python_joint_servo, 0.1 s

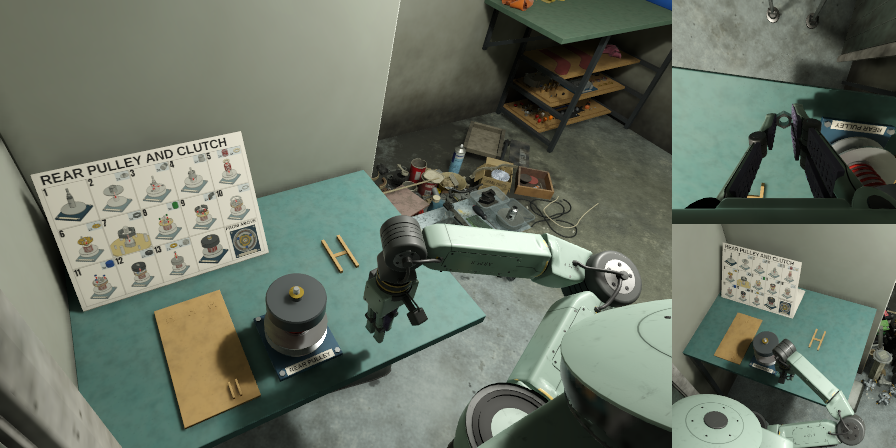R joints 74 101 -66 136 -65 98 -121, 528 -18 930, 0 0 -100, -11 99 0, 18. Torso joints 610. Base. Camera 166 337 1699, 60 -37 -71, -46 -88 7
arm.servo_j([1.290, 1.763, -1.159, 2.367, -1.135, 1.711, -2.108])
arm.gripper.move(0.018)
torso.move(0.610)
base.move(0.000, 0.000, 0.000)

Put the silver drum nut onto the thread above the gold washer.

arm.servo_j([1.193, 1.852, -1.116, 2.259, -1.057, 1.724, -2.250])
arm.gripper.move(0.011)
